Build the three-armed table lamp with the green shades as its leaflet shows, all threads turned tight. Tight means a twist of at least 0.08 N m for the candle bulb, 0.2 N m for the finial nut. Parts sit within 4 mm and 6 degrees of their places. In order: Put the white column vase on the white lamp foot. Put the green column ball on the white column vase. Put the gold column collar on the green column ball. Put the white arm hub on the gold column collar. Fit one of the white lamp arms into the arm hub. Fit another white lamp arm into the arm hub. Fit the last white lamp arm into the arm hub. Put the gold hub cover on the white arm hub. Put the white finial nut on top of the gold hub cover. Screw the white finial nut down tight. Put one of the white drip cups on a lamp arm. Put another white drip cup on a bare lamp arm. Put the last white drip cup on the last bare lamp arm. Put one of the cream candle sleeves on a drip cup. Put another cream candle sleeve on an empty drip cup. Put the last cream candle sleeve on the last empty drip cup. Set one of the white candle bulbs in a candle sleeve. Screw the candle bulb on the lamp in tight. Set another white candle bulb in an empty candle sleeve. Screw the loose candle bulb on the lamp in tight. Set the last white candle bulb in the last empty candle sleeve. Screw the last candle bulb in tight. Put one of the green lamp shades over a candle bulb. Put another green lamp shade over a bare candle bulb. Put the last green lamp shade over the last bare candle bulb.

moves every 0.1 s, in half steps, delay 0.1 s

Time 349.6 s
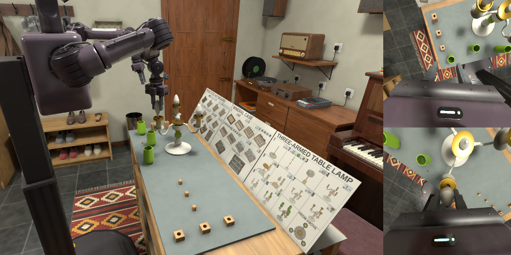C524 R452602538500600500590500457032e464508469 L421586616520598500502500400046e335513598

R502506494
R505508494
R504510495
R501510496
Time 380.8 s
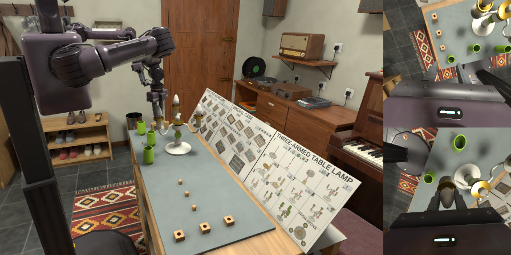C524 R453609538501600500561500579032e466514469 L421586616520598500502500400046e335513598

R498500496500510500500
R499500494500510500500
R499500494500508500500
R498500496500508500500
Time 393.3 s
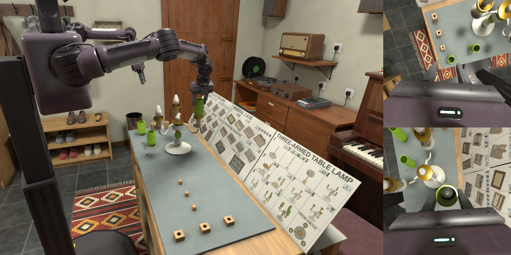C524 R506597546489594533594499533051e471516459 L421586616520598500502500400046e334513598

R496510495
R498510496
R499510494500500500517
hold
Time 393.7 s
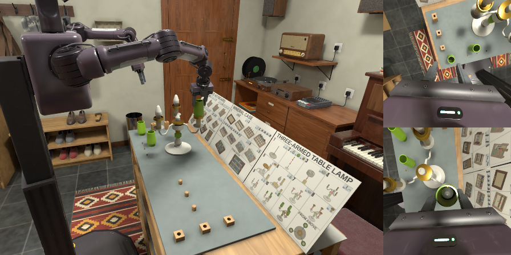C524 R506599546489594533594499533051e471517459 L421586616520598500502500400046e334513598

R498504496
hold
hold
hold
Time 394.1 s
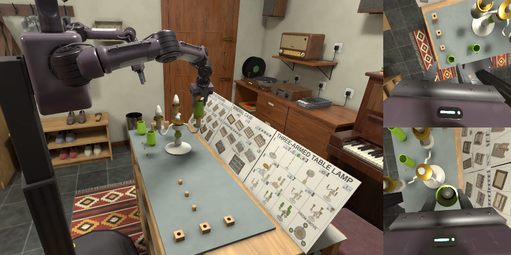C524 R506599546489594533594499533055e471517459 L420586616520598500502500400046e334513598

hold
hold
hold
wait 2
R500480487 L503510480500502500530
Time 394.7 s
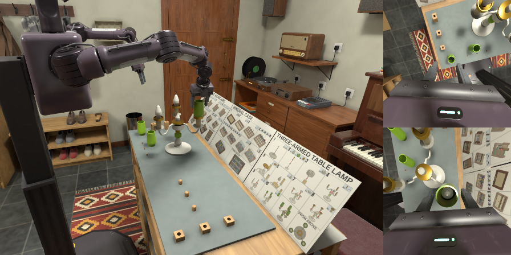C524 R506599546489594532594499533068e471517459 L421586616520598500502500400046e334513598

R504458478e496470492 L507524462500504503500
R506444467 L512544446501510506500
R506444454500502500500 L515562435501516506500
R511456427497514500500 L517576430501518508500
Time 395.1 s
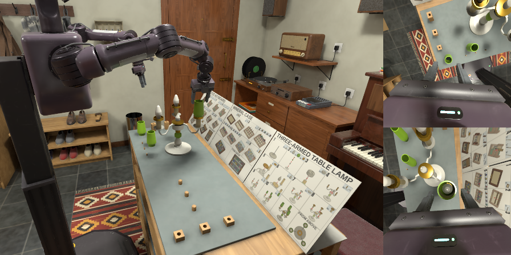C524 R507589541490594533594499533068e472510452 L423593608518598499496500400051e338515598

R515474403494526501500 L520582429501520508500e560506501
R518486390494532501500 L520582429501520508500
R516490388494534501500 L519582431502520507500
R513494389494534501500e497488416 L517584432502520507500
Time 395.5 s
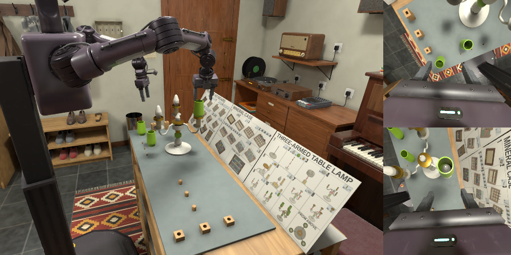C524 R511584520496595531599500513068e475507431 L427611593511599498481500402076e351518598

R513496389493532499500e493494421 L518584435501520508500
R513496389493532499500e491502427 L518584438502520507500
R513500389493532502500e486502431 L518584441504520508500
R513502389493534502500 L515580445504518508500
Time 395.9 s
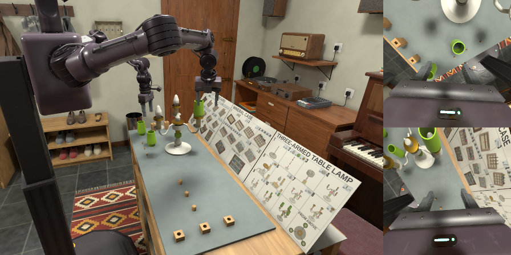C524 R514582496504596526599500488068e472507411 L432630579504600498466500406076e369525595

R514504391493534502500 L514572453504516505500
R512508397493530502500 L509558466502510501500
R509510408494526501500 L503542480500504500500
R503514434496518502500 L499522492
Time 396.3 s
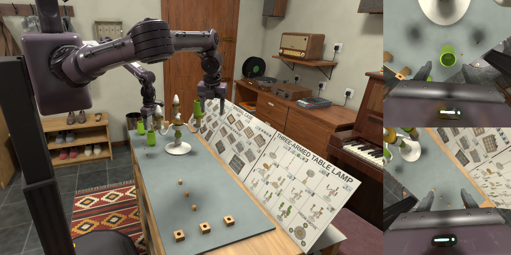C524 R518583472508597521593500464068e467511397 L435644569500600500457500410076e378533591

R501516460
R499512482
L498502503
hold
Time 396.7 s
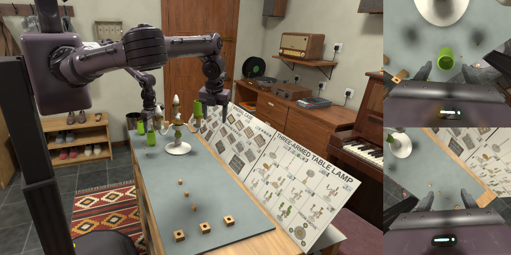C524 R519586464508598519591501459068e466513394 L435646569500600500457500410076e379533591

hold
hold
hold
R496500502
R495498506
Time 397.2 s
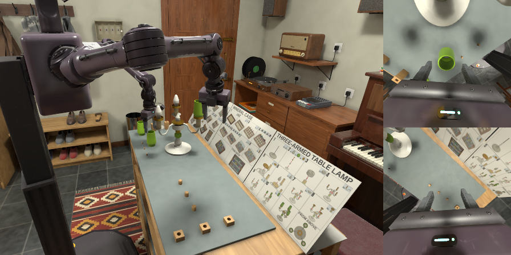C524 R519586464508598519591501459068e466513394 L435646569500600500457500410076e379533591

hold
hold
hold
L497514500e512502494
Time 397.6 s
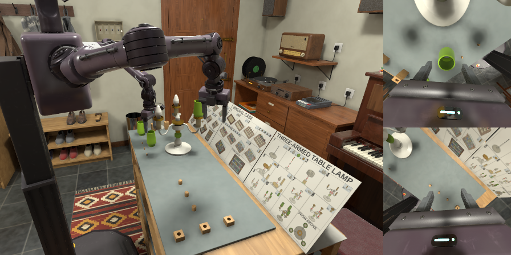C524 R519586465508598519591501459068e466512394 L435646569500600500457500410076e379533591

L498530503
R497500500500502500500 L498540503
L499544502
L497538500500502500500e509532492
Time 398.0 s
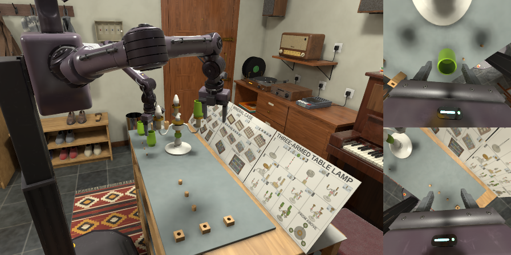C524 R519586465508598519591501458068e466512394 L435654569500600500457500410076e381537589

L496528499e501528496
L497514500501500498500e498516499
hold
hold
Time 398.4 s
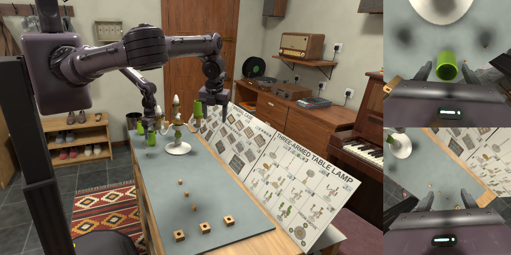C524 R519586465508598519591501458068e466513394 L435657569500600500457500410076e381541589

L497502500500500500460
L497502500500500500460
L497502500500500500460
hold
L497500500500500500460
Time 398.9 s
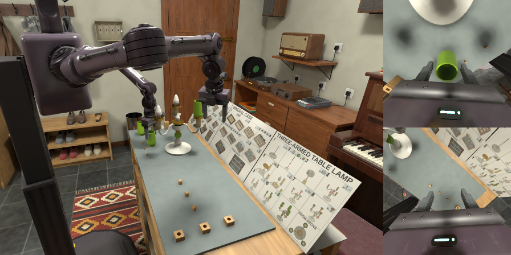C524 R519586465508598519591501458068e466512394 L435657569500600500457500410054e381541589

L497500500500500500460
L496498499500500500490
L492480497500500500490
L488458493500500500490
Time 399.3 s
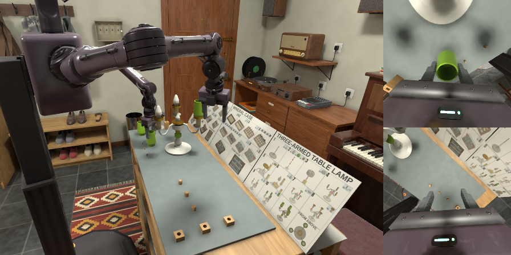C524 R519586465508598519591501458068e466512394 L435655569499600500457500410052e380540589

L478436486
L470420479
L470410474e472446516
L473406469e476446512
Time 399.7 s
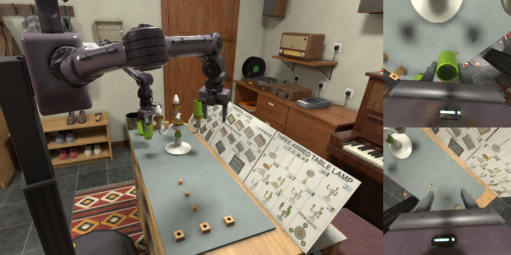C524 R519585465508598519591501458068e466512394 L430638565500600500457500410052e373531593

Re501492508 L480402464e484448505
L482404461e489454501
L492402458e499446494
L496406456e511432483
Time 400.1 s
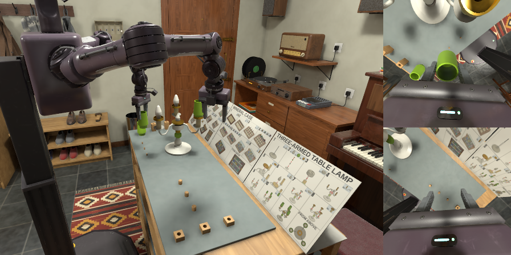C524 R519585465508598519591501458068e466511394 L427616556500600500457500410052e370520594

L503406451e515418474
L508406451e516416467
L517408450e519416459
L527412450e523424454
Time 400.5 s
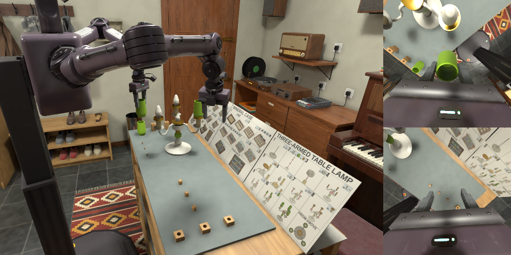C524 R519586465508598519591501458068e466511394 L429595546500600501457500410052e373502587

L540418452e526428444
L549426457e530440442
L565440469e540462445
L574458484e544472443
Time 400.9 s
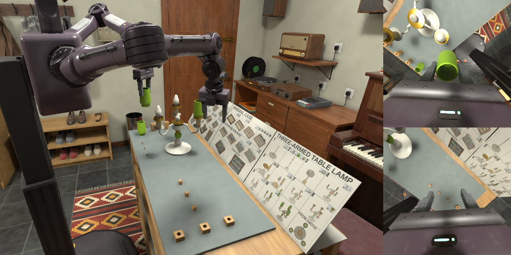C524 R519585465508598519591501458068e466511394 L441578536499600500457500410052e380489575

L567482502e536478447
L551502512e528492464
L524516511e519504485
L504522505
